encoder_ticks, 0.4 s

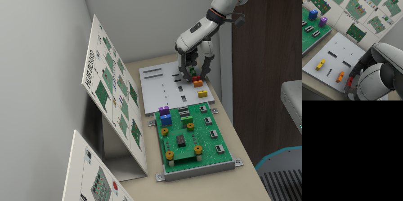R joints 22 -15 138 31 33 -68, 483 -79 23, 3 1 -100, 99 11 3, 11, tips 22 42 176, 22 88 178, 10 61 98, -14 57 88, -30 57 79. Torso joints 393. Camera 528 809 561, 11 -82 -57, -99 -2 -17
2301,1872,3622,2406,2418,1278,11,22,42,176,22,88,178,10,61,98,-14,57,88,-30,57,79,393

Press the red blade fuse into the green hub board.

2300,1863,3614,2384,2433,1296,0,22,51,174,23,79,176,10,61,93,-14,58,83,-30,58,75,393
